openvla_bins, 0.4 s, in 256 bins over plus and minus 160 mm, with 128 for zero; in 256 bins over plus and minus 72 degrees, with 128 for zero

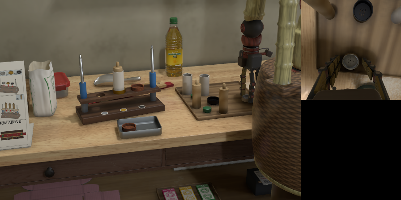R 397 -22 1851, 3 93 38, -35 -34 87, 68. Camera 742, -3 -92 -39

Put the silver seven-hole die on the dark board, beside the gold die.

128 128 128 128 128 128 81
